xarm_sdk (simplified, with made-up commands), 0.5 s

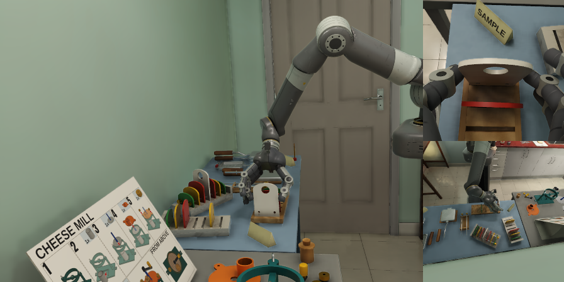R 512 349 929, -21 69 -70, 95 31 2, 79, tips 0 -51 175, 30 73 178, 0 51 178, -30 73 178. Base. Camera -89 1503 1395, 56 -80 -20, -83 -56 -8
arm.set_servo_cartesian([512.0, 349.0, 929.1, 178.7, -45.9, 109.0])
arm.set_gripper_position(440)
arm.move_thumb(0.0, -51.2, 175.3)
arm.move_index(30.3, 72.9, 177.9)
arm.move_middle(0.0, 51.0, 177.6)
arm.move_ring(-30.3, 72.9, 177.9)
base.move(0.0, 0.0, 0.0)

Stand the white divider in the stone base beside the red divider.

arm.set_servo_cartesian([512.6, 349.7, 941.4, 178.7, -45.9, 108.7])
arm.set_gripper_position(352)
arm.move_thumb(0.0, -45.5, 174.9)
arm.move_index(30.3, 72.6, 178.0)
arm.move_middle(0.0, 46.2, 177.5)
arm.move_ring(-30.3, 72.6, 178.0)
base.move(-0.1, 0.0, 0.0)
